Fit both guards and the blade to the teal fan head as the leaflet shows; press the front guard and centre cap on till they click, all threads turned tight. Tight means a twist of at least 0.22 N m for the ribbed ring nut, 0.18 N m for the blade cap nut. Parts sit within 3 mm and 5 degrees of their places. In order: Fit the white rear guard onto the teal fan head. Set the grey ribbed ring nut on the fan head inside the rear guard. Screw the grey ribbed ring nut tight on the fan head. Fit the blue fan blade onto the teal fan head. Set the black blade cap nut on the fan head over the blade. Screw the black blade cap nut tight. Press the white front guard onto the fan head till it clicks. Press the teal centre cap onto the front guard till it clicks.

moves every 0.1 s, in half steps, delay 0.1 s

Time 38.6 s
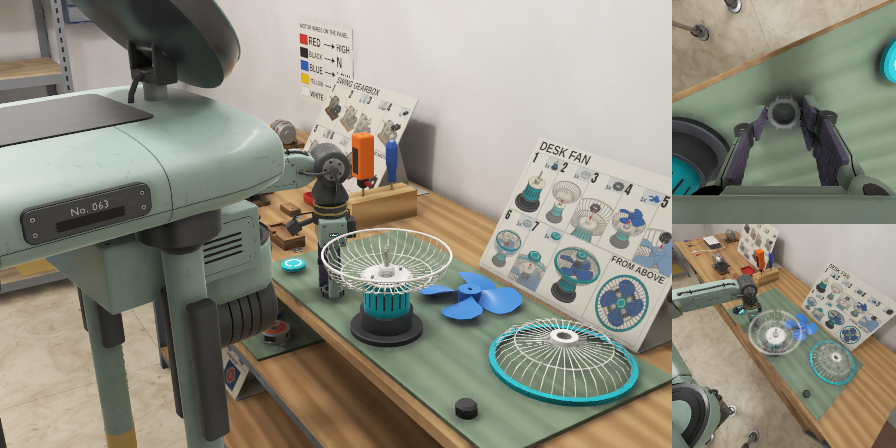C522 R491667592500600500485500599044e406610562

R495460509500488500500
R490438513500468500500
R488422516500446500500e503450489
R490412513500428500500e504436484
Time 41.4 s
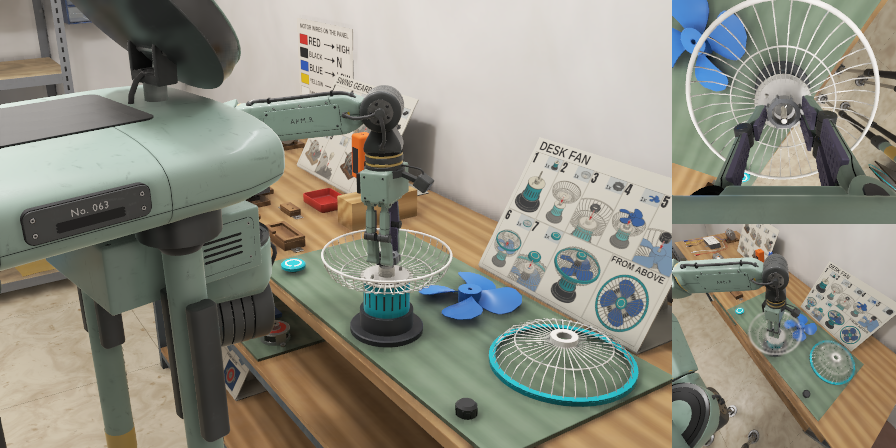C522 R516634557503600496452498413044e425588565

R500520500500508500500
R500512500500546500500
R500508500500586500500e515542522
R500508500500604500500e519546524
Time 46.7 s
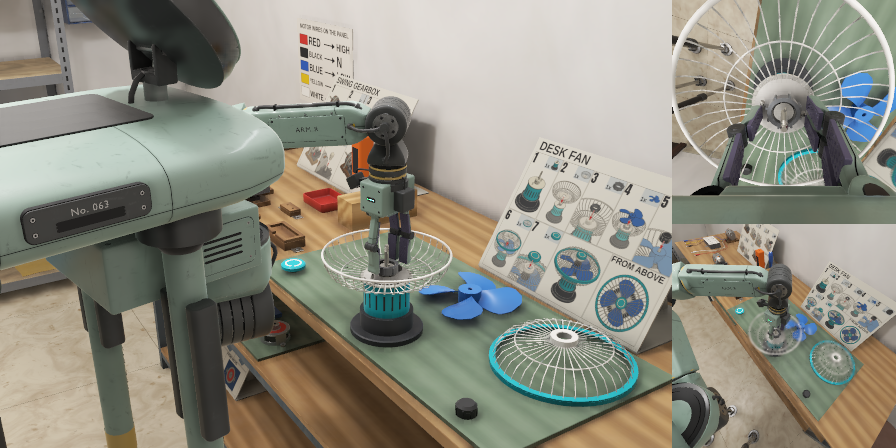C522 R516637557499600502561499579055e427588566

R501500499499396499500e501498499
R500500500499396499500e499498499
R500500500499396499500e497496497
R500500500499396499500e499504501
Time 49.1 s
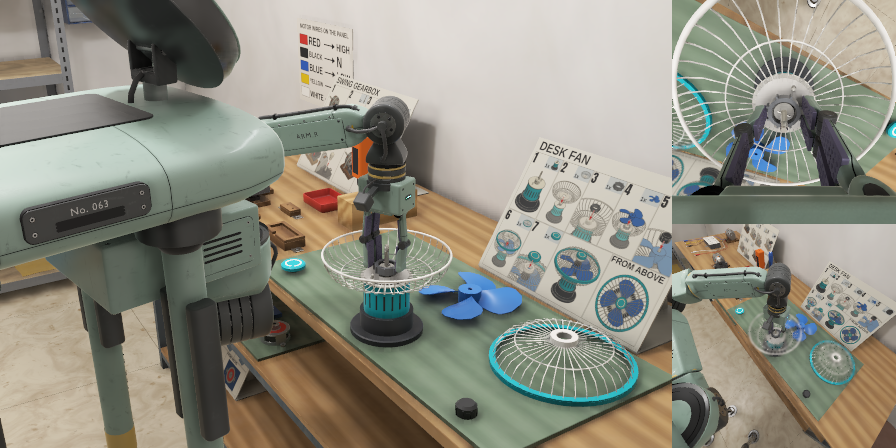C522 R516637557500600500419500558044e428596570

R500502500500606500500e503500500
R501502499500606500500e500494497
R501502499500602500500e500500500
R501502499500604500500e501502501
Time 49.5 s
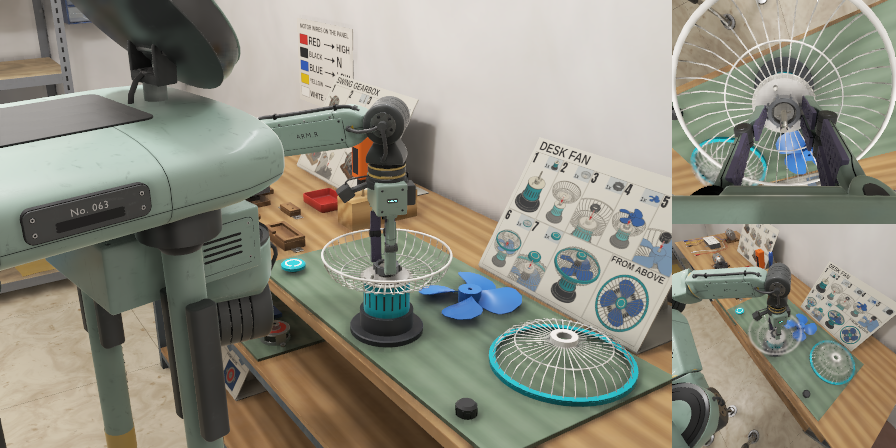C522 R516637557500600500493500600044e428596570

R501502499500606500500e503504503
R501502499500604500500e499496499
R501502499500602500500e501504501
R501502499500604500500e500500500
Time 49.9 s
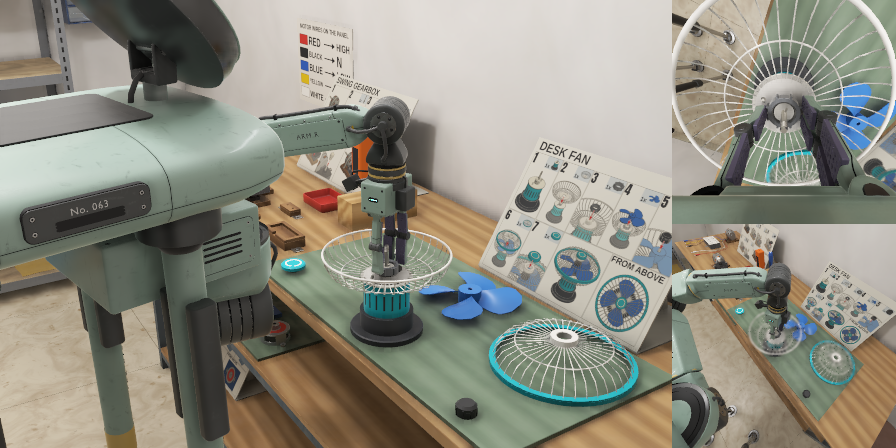C522 R516638557500600500566500575044e428597570

R501502499500604500500e500498500
R501502499500602500500e499496499
R501502499500604500500e501504501
R501502499500604500500e500500500
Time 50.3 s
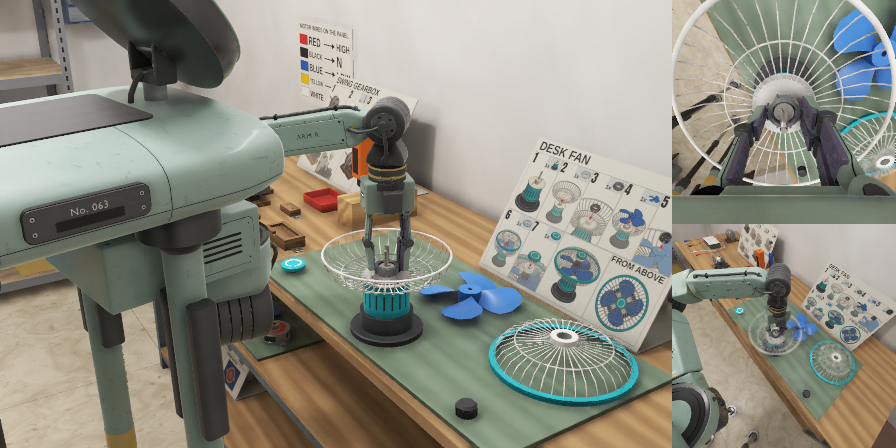C522 R516638557500600500600500507044e429597570

R501502499500604500500e497492497
R501502499500602500500e499502501
R501502499500602500500e499504501
R500502500499604499500e499506501
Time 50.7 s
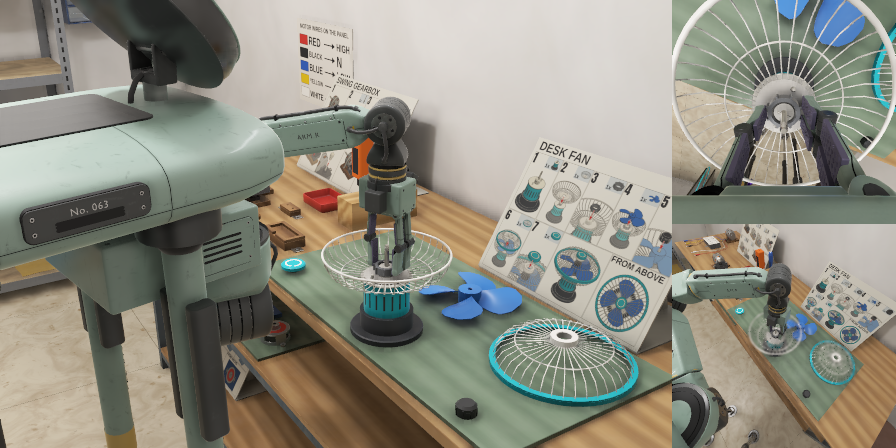C522 R516638557500600500576500435044e429597570

R500502500499606499500
R500502500500594500500e512538514
R501502499500562500500
hold
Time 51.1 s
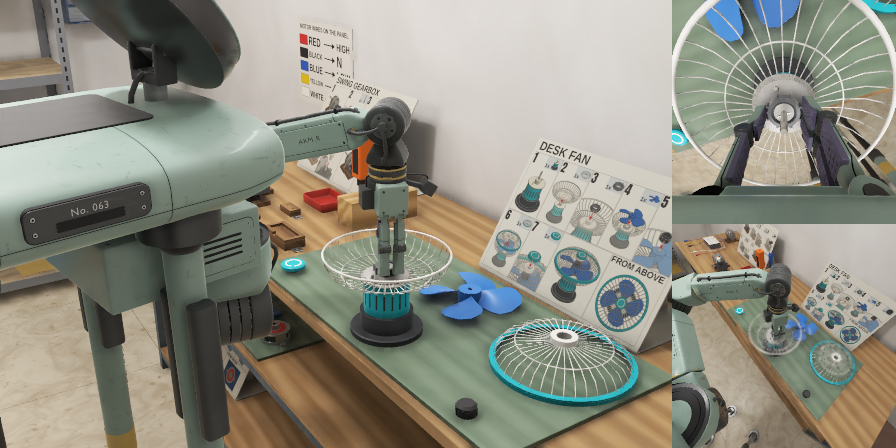C522 R516638557500600500519500402044e430601572

hold
hold
R500502500500500500511
hold
hold
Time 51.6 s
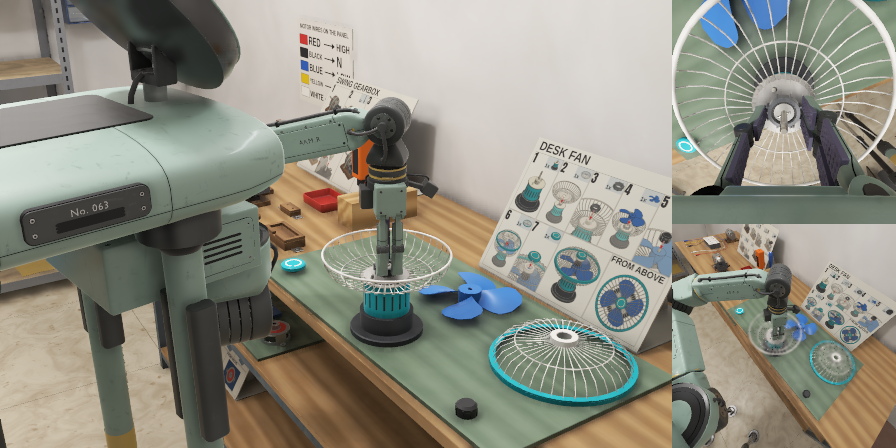C522 R516638557500600500509500400045e431602572

hold
hold
hold
R500500500500476500500
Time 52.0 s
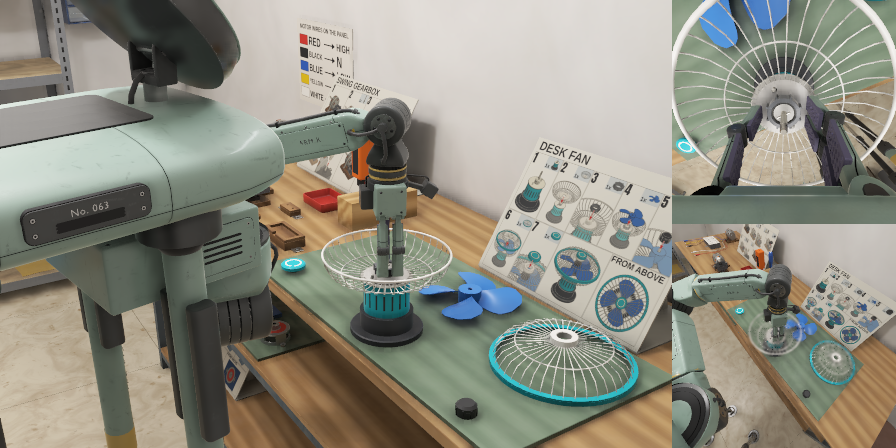C522 R516638557500600500509500400055e431603572

R500500500500434500500e488470489
R500498500500406500500e484452482
R500498500500396500500
R500500500499396499500e483452478
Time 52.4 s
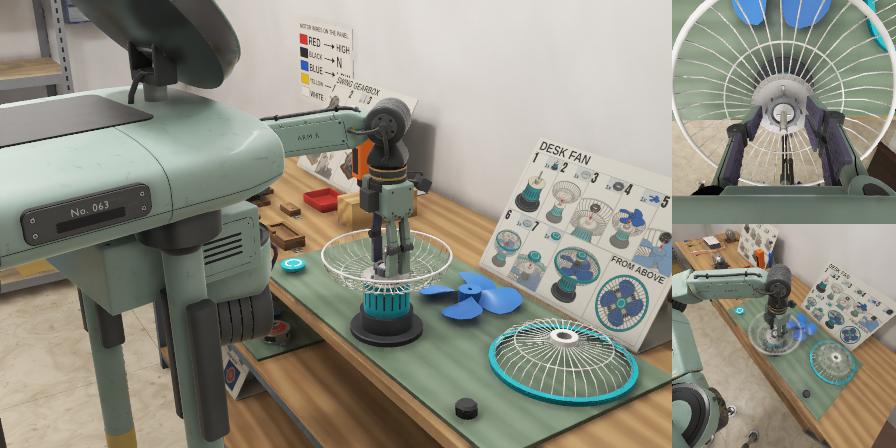C522 R516638557500600500549500413055e429597570

R500500500499396499500
R499498499500396500500e494472486
R500500500500398500500e497488494
R500500500500396500500e500500500
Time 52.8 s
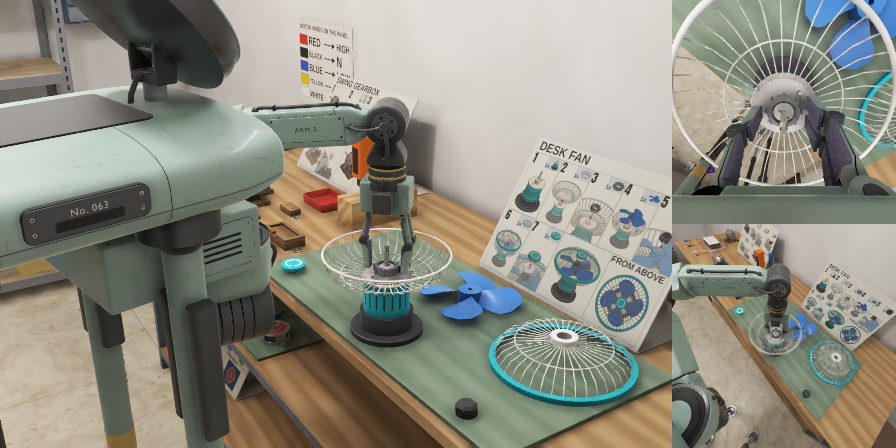C522 R516638557500600500599500483055e426588566

R500500500500398500500e501504501
R500500500500398500500e500500500
R500500500500396500500e501504501
R500500500500398500500e500500500
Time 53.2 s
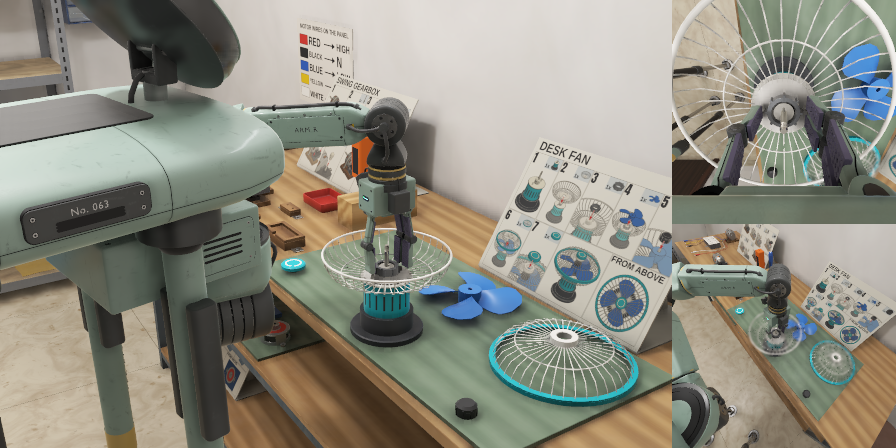C522 R516638557500600500582500557055e426588566

R500500500500396500500e501502501
R500500500500396500500e501502501
R500500500500398500500e500500500
R500500500500396500500e501504501
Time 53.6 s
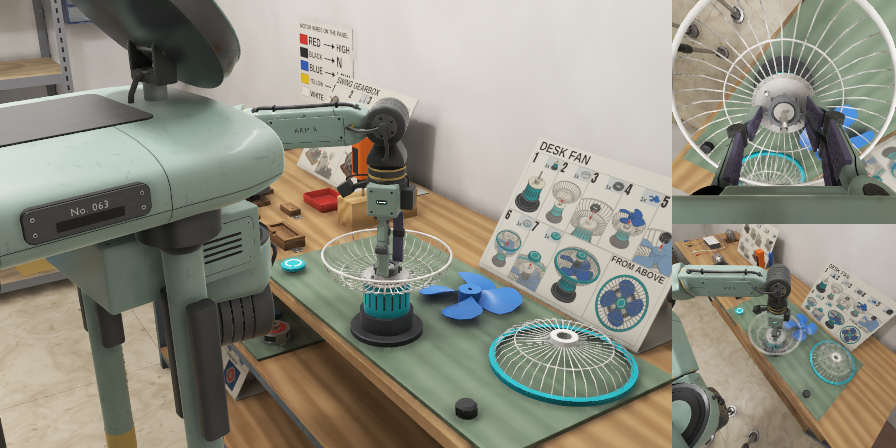C522 R516638557500600500517500599055e426588566

R500500500500396500500e500500500
R500500500499396499500e501504501
R500500500499396499500
R500500500500396500500e501496499
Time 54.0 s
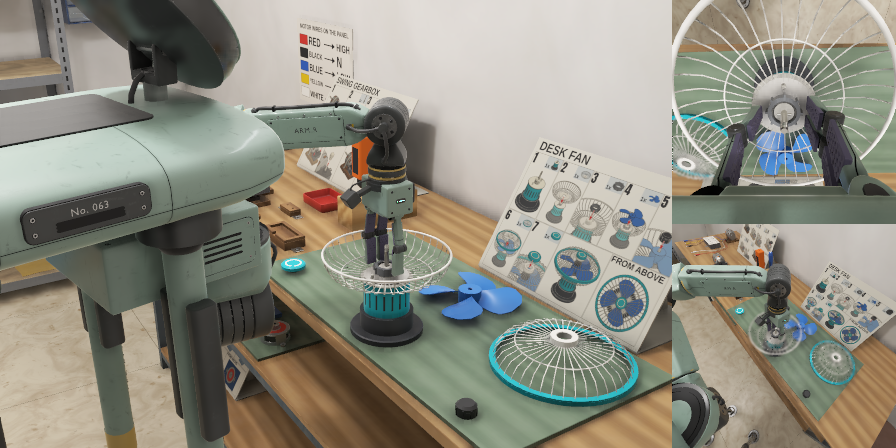C522 R516638557500600500451500587055e426589566

R500500500499398501500e503504503
R500500500500396500500e501502501
R500500500500396500500e501502501
R500500500500420500500e500506503
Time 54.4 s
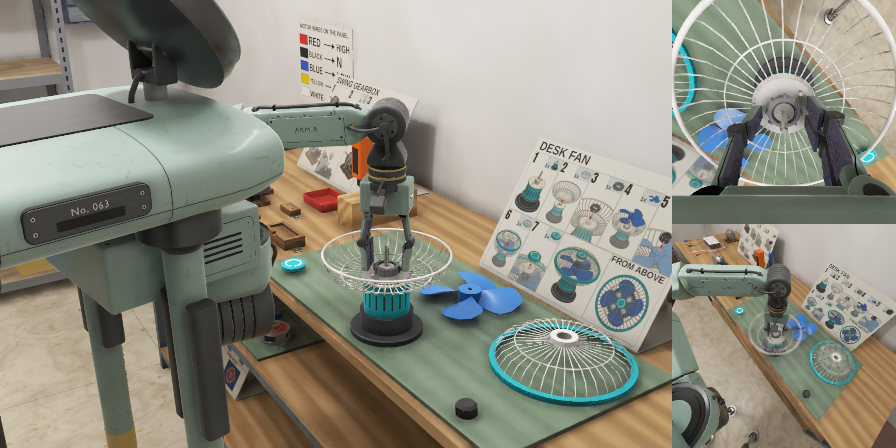C522 R516638557500600500401500517055e426588566

R500500500500462500500
hold
hold
R500500500500500500477
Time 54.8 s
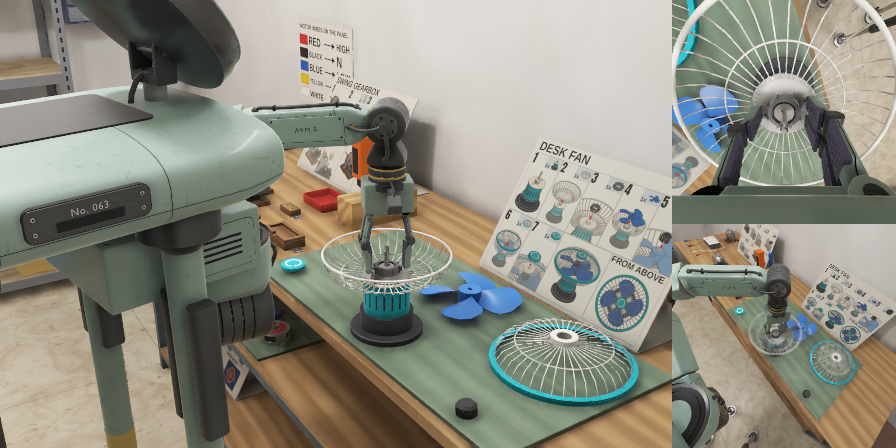C522 R516638557500600500400500490055e426588566

hold
hold
hold
hold
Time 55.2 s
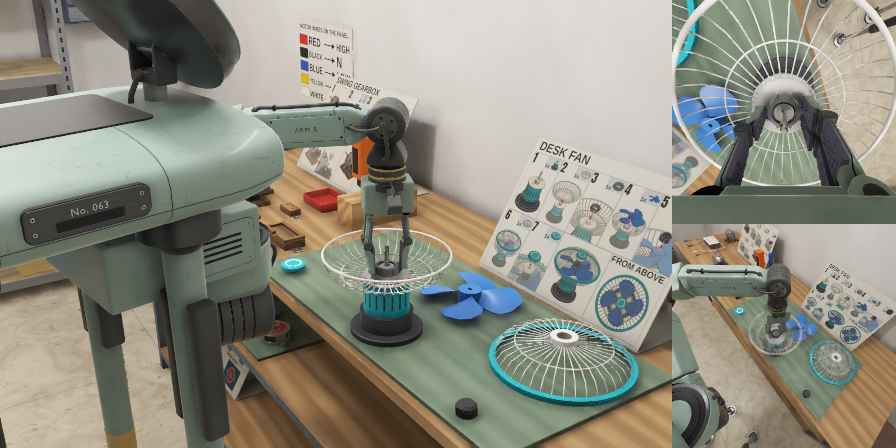C522 R516638557500600500400500490045e426588566

hold
hold
hold
R500500500500524500500
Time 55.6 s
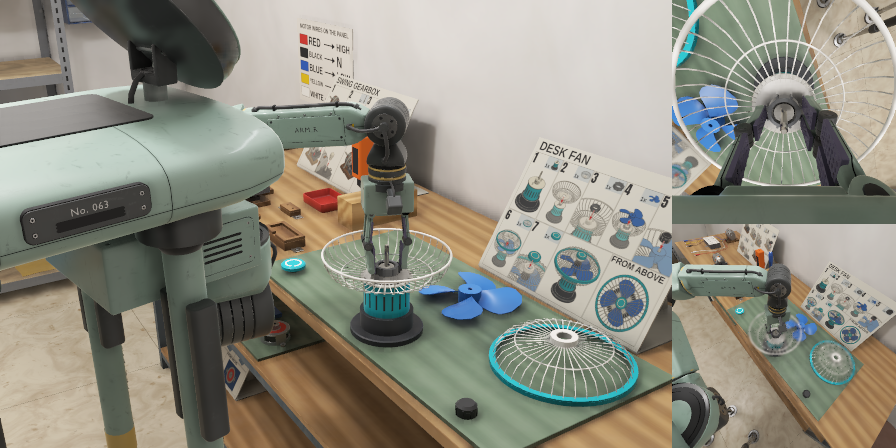C522 R516638557500600500400500490044e426588566

R500502500500566500500
R500502500500596500500e512548522
R500502500500604500500e512544520
R500502500500606500500e504518507
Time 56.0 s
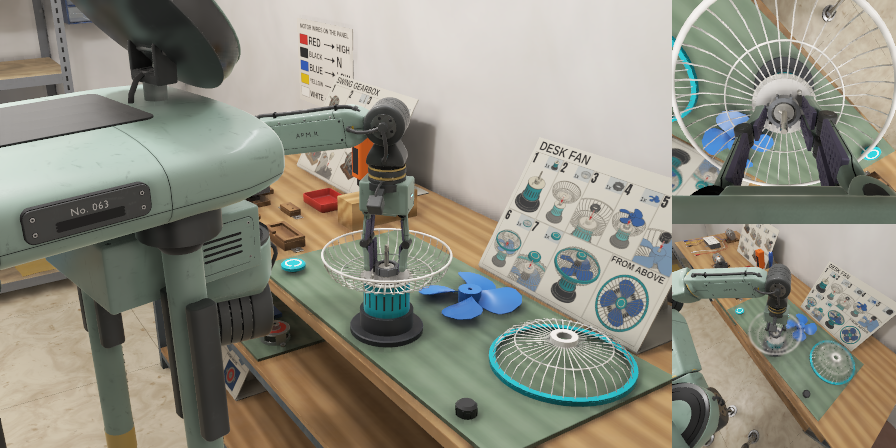C522 R516638557500600500409500541044e428594569

R500502500500604500500e500502500
R500502500500602500500e499498499
R500502500500604500500e501502501
R501502499500604500500e501502501
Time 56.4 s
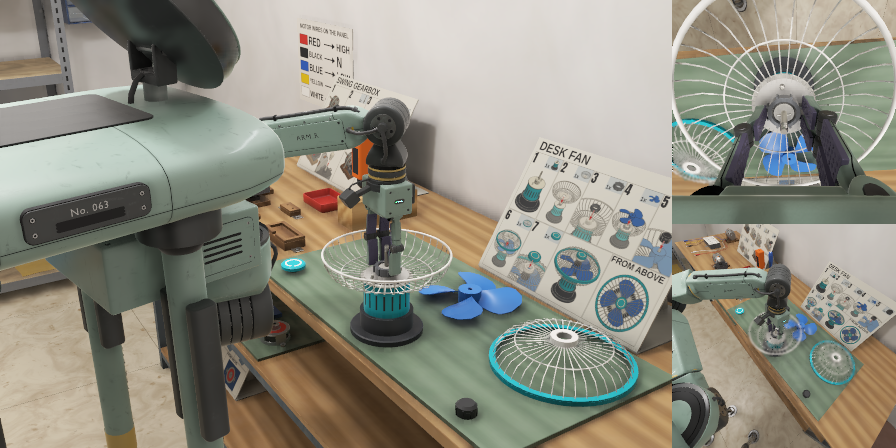C522 R516638557500600500465500593044e428597570

R501502499500604500500e500494497
R501502499500606500500e501504501
R501502499500604500500e500500500
R501502499500604500500e500500500
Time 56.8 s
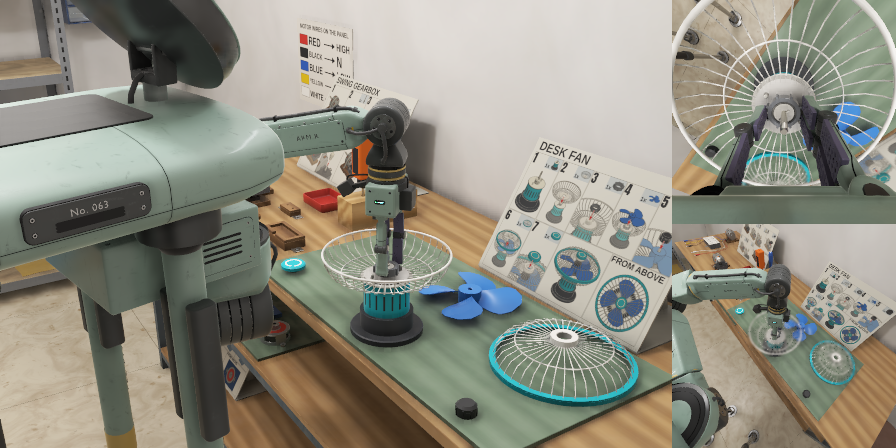C522 R516638557500600500542500591044e428597570

R501502499500602500500e499496499
R501502499500604500500e503506503
R501502499500606500500e500500500
R501502499500606500500e499496499
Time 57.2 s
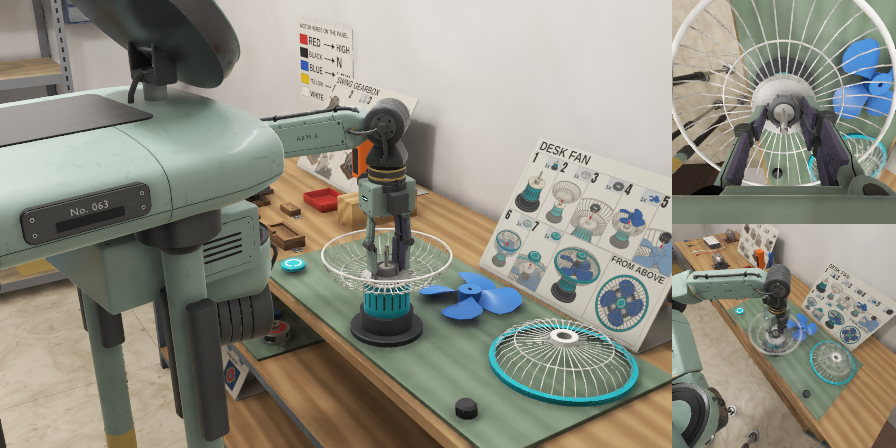C522 R516638557500600500594500535044e428597570

R501502499500604500500e499496499
R501502499500602500500e501504501
R501502499500604500500e503506503
R501502499500606500500e496496499
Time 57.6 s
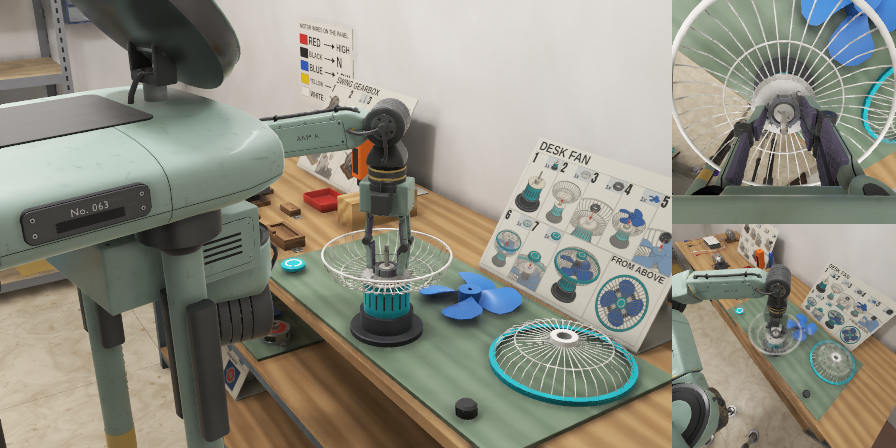C522 R516638557500600500595500468044e428597570

R501502499500604500500e499502501
R500502500500604500500e507526510
R500502500500602500500e507528510
R500502500500578500500e500500500
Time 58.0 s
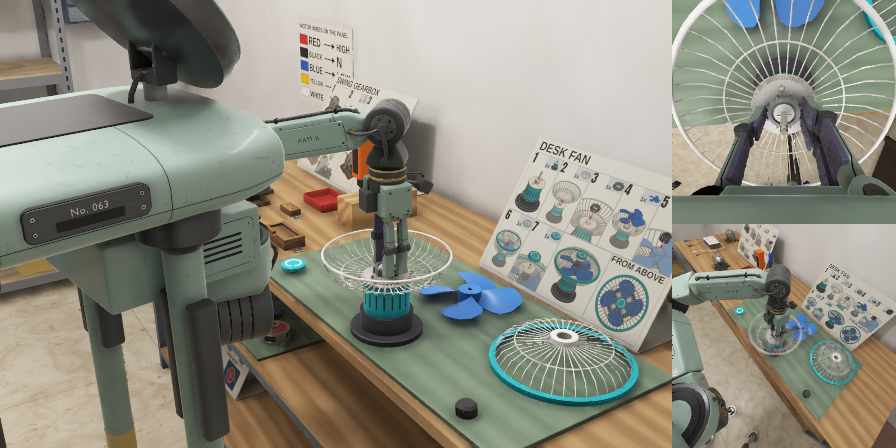C522 R516638557500600500534500406044e429599571

R500502500500540500500
hold
hold
R500500500500500500511
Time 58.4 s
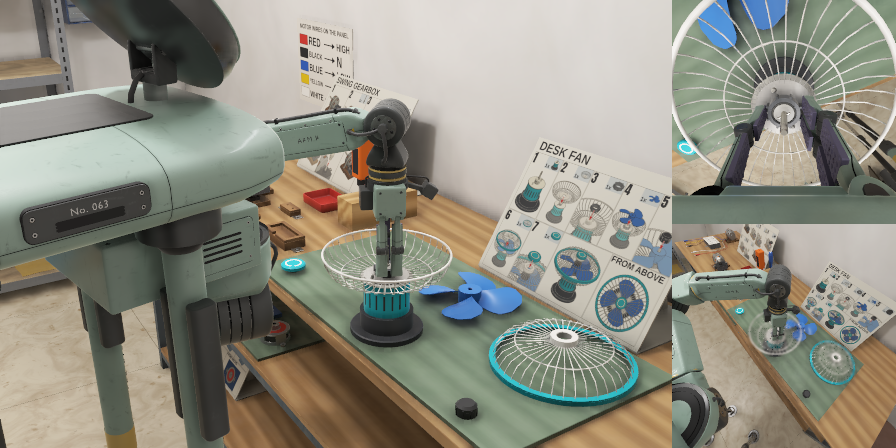C522 R516638557500600500508500400044e429599571

hold
hold
hold
R500500500500492500500
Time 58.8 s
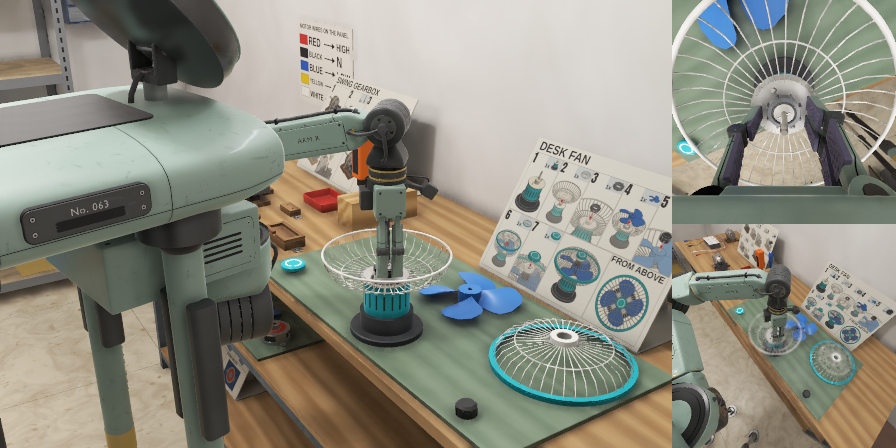C522 R516639557500600500508500400055e429599571

R500500500500456500500e493476490
R500500500500418500500e487458482
R500500500500400500500e487452479
R500500500500396500500e488452478
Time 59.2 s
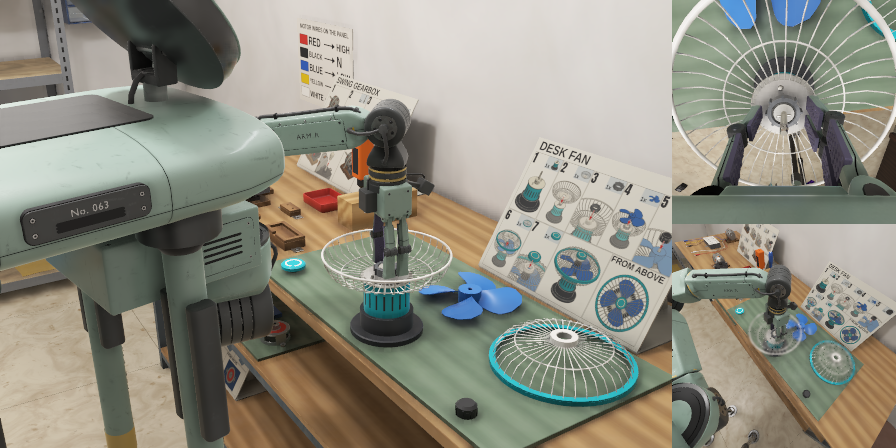C522 R516639557500600500548500412055e428595569

R500500500500398500500e493480490
R500500500500396500500e496492496
R500500500499398499500e497502500
R500500500500398500500e497496497
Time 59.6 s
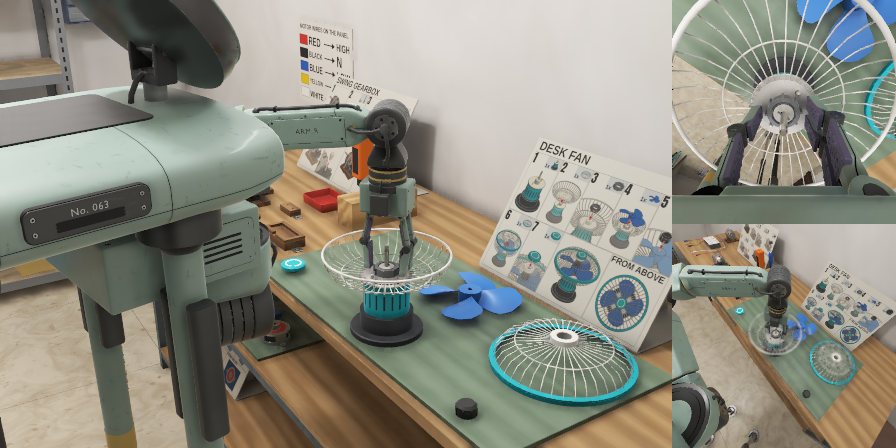C522 R516639557500600500596500472055e427589566

R500500500500398500500e500496497
R500500500500398500500e501502501
R500500500500398500500e500498500
R501500499500398500500e503504503
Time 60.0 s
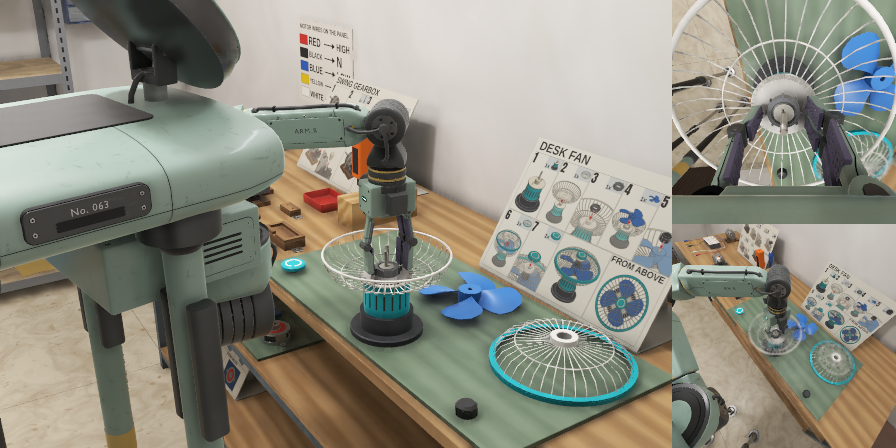C522 R516639557500600500588500548055e426588566

R501500499500398500500e501502501
R500500500500396500500e500502500
R499500501500398500500e501504501
R500500500500396500500e500500500
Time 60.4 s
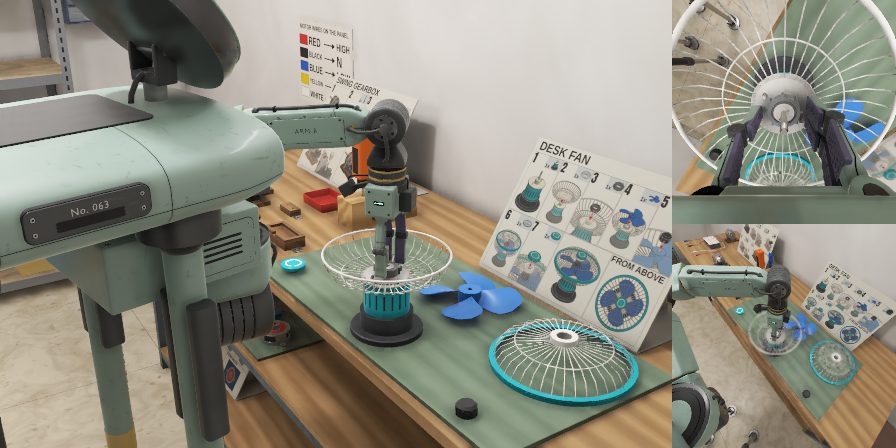C522 R516639557500600500529500596055e426588566

R500500500500396500500e503504503
R500500500500396500500e501502501
R500500500500396500500e501502501
R500500500500402500500
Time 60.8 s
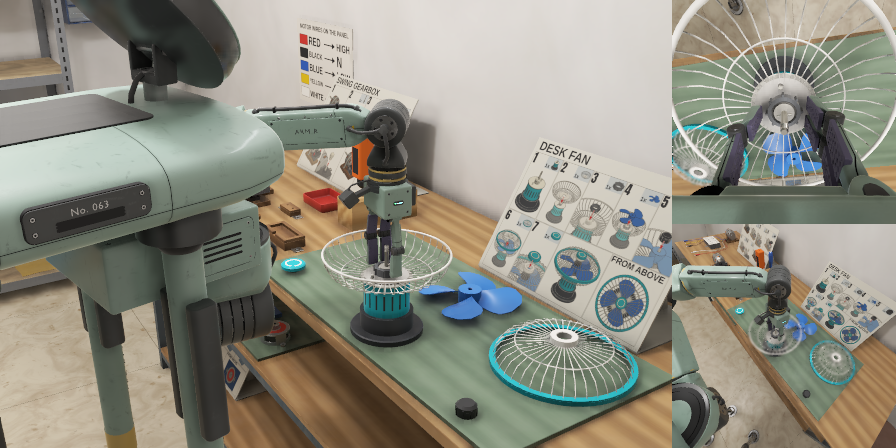C522 R516639557500600500462500592055e427589567

R500500500499440499500
hold
R500500500500498500500
R500500500500500500477
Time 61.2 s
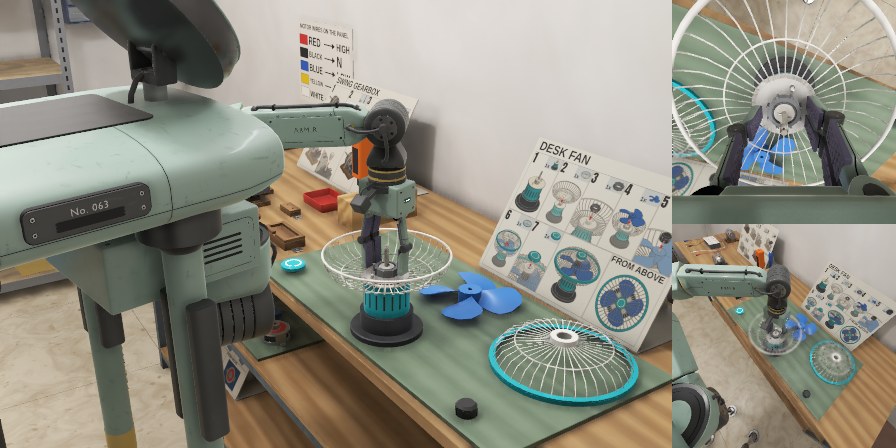C522 R516639557500600500424500565055e426587565

hold
hold
hold
hold
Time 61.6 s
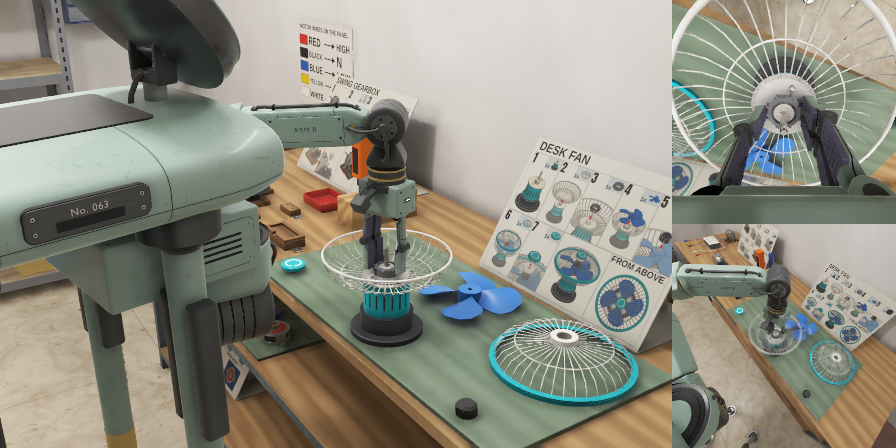C522 R516639557500600500424500565045e426587565

hold
hold
hold
R500500500500508500500
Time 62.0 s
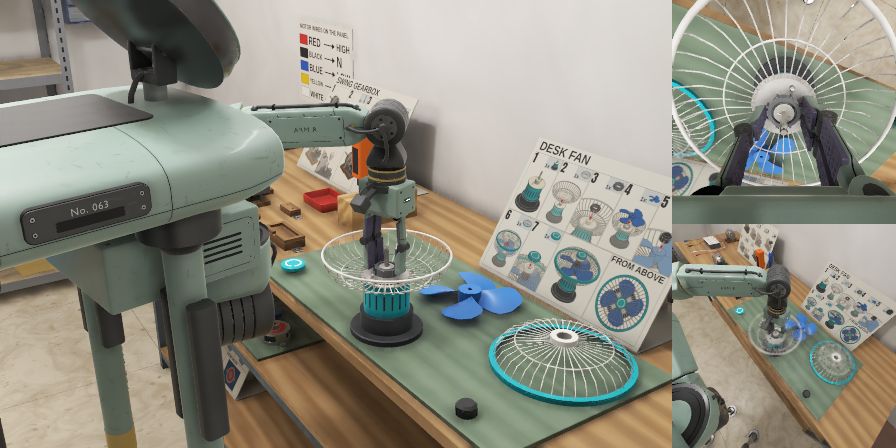C522 R516639557500600500424500565044e426587565

R500500500500544500500
R501500499500582500500e509538520
R501500499500600500500
R501500499500602500500e513546521
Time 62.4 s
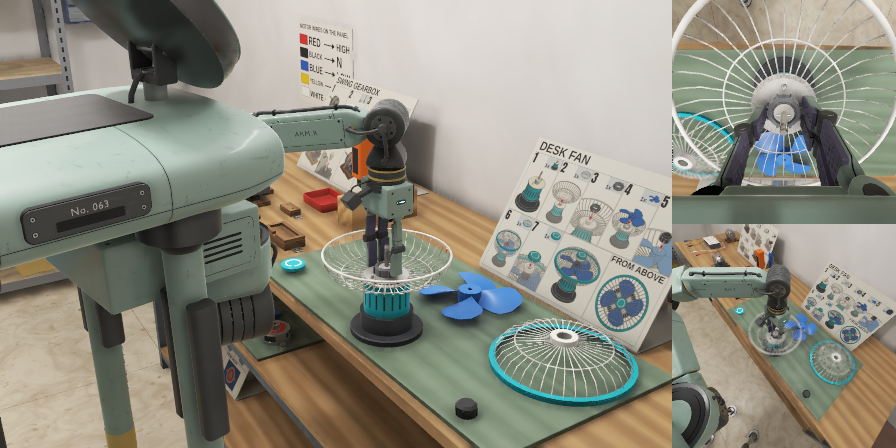C522 R516639557500600500457500590044e427592568

R500500500500604500500e507516507
R500500500500606500500e504510504
R500500500500606500500e500500500
R500500500500606500500e500500500
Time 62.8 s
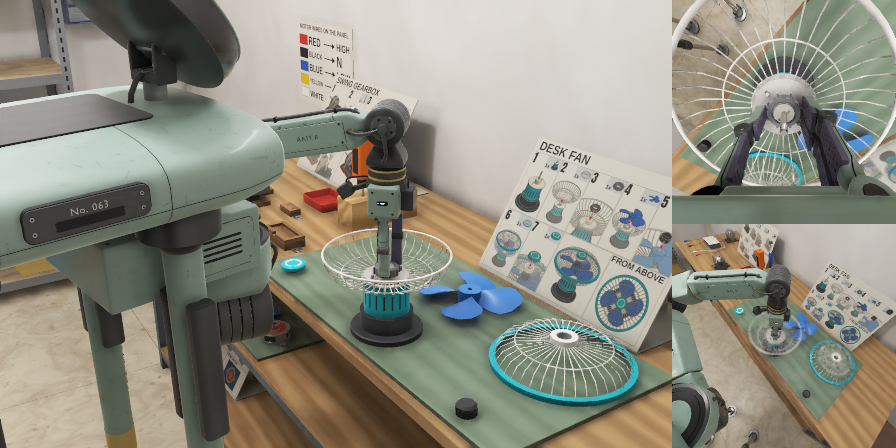C522 R516639557500600500534500594044e428598570

R501500499500602500500e499494499
R500500500500604500500e500500500
R500500500501602499500e500502500
R500500500501606499500e497496497
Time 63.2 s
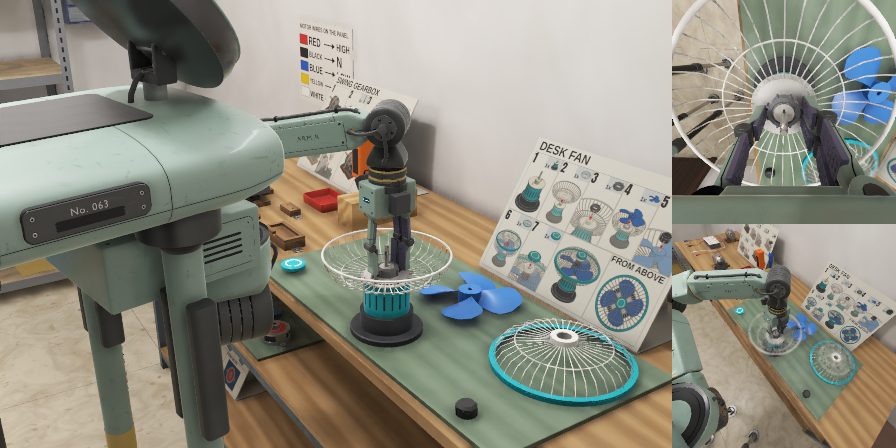C522 R516639557500600500590500543044e428597570

R500500500500606500500e497500500
R500500500500602500500e500500500
R500500500500602500500e499504501
R500500500499606499500e497494497
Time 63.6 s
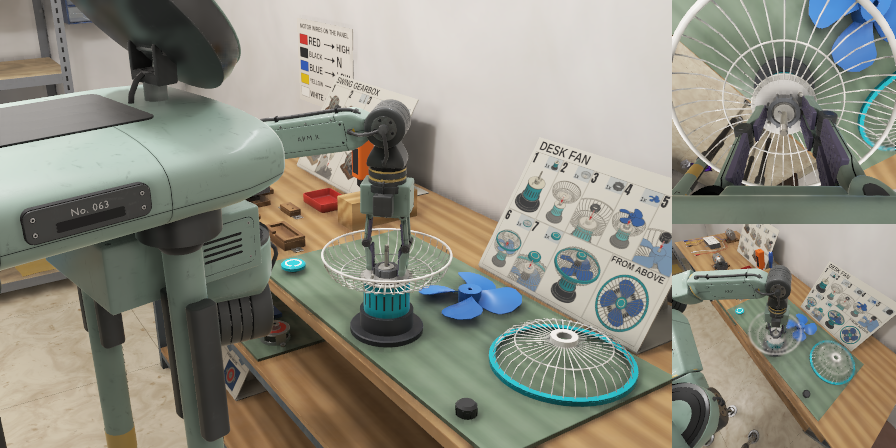C522 R516639557499600500597500476044e429597570

R500500500499606499500e499506501
R500500500499602499500e499500499
R500500500499588499500e497502500
R500500500499570499500
